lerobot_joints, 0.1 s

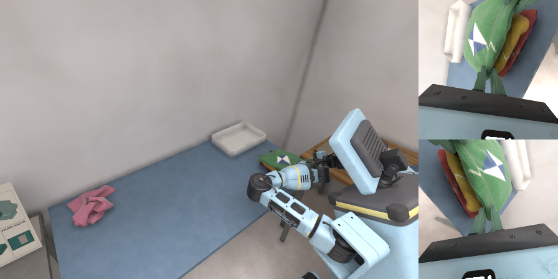R joints 124 35 -83 133 41 -89 6, 522 -73 105, 77 18 -61, 63 -9 77, 12. L joints 129 25 -88 132 42 -100 21, 506 53 103, 79 -5 -61, -60 -19 -77, 12. Torso joints 271. Base. Camera -63 850 911, 73 -37 -57, -44 -90 2
{"right_j1.pos": 123.6, "right_j2.pos": 34.8, "right_j3.pos": -83.0, "right_j4.pos": 133.2, "right_j5.pos": 40.9, "right_j6.pos": -89.5, "right_j7.pos": 6.2, "right_grip.pos": 11, "left_j1.pos": 128.6, "left_j2.pos": 25.4, "left_j3.pos": -88.2, "left_j4.pos": 131.8, "left_j5.pos": 42.2, "left_j6.pos": -100.2, "left_j7.pos": 20.9, "left_grip.pos": 11, "t1.pos": 270.9, "forward.pos": 0.0, "left.pos": 0.0, "turn_left.pos": 0.0}

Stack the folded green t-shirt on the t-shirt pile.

{"right_j1.pos": 123.6, "right_j2.pos": 34.9, "right_j3.pos": -82.9, "right_j4.pos": 133.4, "right_j5.pos": 41.0, "right_j6.pos": -89.6, "right_j7.pos": 6.2, "right_grip.pos": 18, "left_j1.pos": 128.6, "left_j2.pos": 25.4, "left_j3.pos": -88.2, "left_j4.pos": 131.8, "left_j5.pos": 42.3, "left_j6.pos": -100.2, "left_j7.pos": 20.9, "left_grip.pos": 19, "t1.pos": 270.9, "forward.pos": 0.0, "left.pos": 0.2, "turn_left.pos": 0.0}
